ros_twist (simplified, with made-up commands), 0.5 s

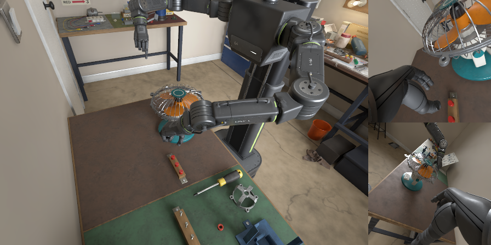R 500 -270 244, 0 0 -100, 35 94 0, 60, tips 13 -10 103, 13 88 104, 5 36 63, -8 34 55, -18 33 50. L 606 190 119, 0 0 -100, -50 86 0, 33, tips 13 -18 105, 20 -64 106, 5 -62 105, -8 -34 56, -18 -33 50. Base. Camera 848 593 651, -42 -60 -68, -85 53 6

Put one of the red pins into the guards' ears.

right_twist: {linear: {x: 0.000, y: 0.000, z: 0.000}, angular: {x: 0.00, y: 0.00, z: 0.00}}
right_gripper: {position: 0.060}
right_thumb: {thumb_x: 0.000, thumb_y: 0.000, thumb_z: 0.000}
right_index: {index_x: 0.000, index_y: 0.000, index_z: 0.000}
right_middle: {middle_x: 0.000, middle_y: 0.000, middle_z: 0.000}
right_ring: {ring_x: 0.000, ring_y: 0.000, ring_z: 0.000}
right_little: {little_x: 0.000, little_y: 0.000, little_z: 0.000}
left_twist: {linear: {x: 0.001, y: 0.001, z: -0.047}, angular: {x: 0.00, y: 0.00, z: 0.00}}
left_gripper: {position: 0.000}
left_thumb: {thumb_x: 0.005, thumb_y: -0.057, thumb_z: -0.022}
left_index: {index_x: -0.002, index_y: 0.034, index_z: -0.011}
left_middle: {middle_x: 0.000, middle_y: 0.026, middle_z: -0.012}
left_ring: {ring_x: 0.000, ring_y: 0.000, ring_z: -0.005}
left_little: {little_x: -0.001, little_y: 0.000, little_z: -0.003}
cmd_vel: {linear: {x: 0.000, y: 0.000}, angular: {z: 0.000}}
